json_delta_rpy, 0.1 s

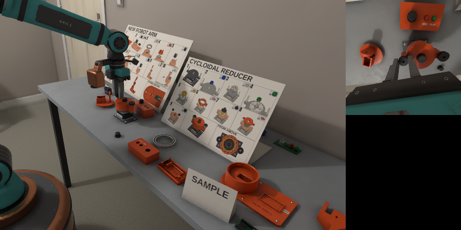R 490 -280 99, 0 0 -100, -26 -97 0, 25. Camera -304 -900 508, 81 36 -45, 43 -90 5

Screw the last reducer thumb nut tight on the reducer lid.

{"arm": {"grip": 0.36}}
